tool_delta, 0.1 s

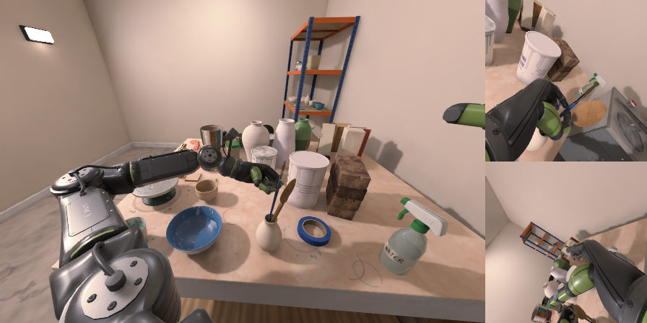R 225 30 141, -30 -3 95, 95 6 30, 96, tips 15 -12 123, 21 106 124, 4 106 125, -13 107 122, -28 104 102. L 107 288 366, 66 36 -66, -65 -17 -74, 1, tips 17 -31 106, 19 -52 107, 7 -44 67, -10 -42 59, -21 -40 54. Camera 520, 0 47 88, 100 0 0

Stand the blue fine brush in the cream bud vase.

R500500500500500500500 L479500507500500500499t500499499i500502498m500500500r500500500l500500500
